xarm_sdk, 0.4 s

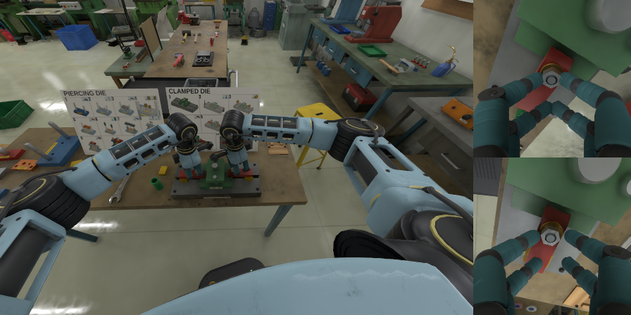R 464 -128 105, 1 -8 -100, 99 12 0, 26, tips 19 -21 131, 19 22 131, -19 20 131, -19 -20 131. L 491 47 104, -2 8 -100, -96 -26 0, 14, tips 19 14 130, 19 -16 130, -19 -6 127, -19 6 127. Base. Camera 127 -22 623, 59 -18 -79, -28 -96 0
right.set_servo_cartesian([464.3, -127.6, 105.3, -180.0, 4.4, 97.0])
right.set_gripper_position(200)
right.move_thumb(18.7, -20.9, 130.8)
right.move_index(18.6, 21.6, 131.2)
right.move_middle(-18.6, 19.6, 130.6)
right.move_ring(-18.6, -19.8, 130.5)
left.set_servo_cartesian([490.7, 47.4, 103.7, -180.0, 4.9, -74.7])
left.set_gripper_position(106)
left.move_thumb(19.1, 14.2, 130.1)
left.move_index(18.6, -15.9, 130.4)
left.move_middle(-18.6, -6.1, 126.9)
left.move_ring(-18.6, 6.2, 126.9)
base.move(0.0, 0.0, 0.0)

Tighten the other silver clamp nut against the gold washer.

right.set_servo_cartesian([476.2, -122.3, 105.7, -180.3, 4.6, 134.9])
right.set_gripper_position(27)
right.move_thumb(18.5, -14.1, 129.9)
right.move_index(18.6, 11.1, 129.2)
right.move_middle(-18.6, 10.7, 129.0)
right.move_ring(-18.6, -11.1, 129.1)
left.set_servo_cartesian([509.9, 43.0, 103.9, -180.1, 4.9, -130.9])
left.set_gripper_position(104)
left.move_thumb(19.5, 15.5, 130.2)
left.move_index(18.6, -16.6, 130.5)
left.move_middle(-18.6, -7.2, 127.4)
left.move_ring(-18.6, 7.3, 127.4)
base.move(0.0, -0.1, 0.0)
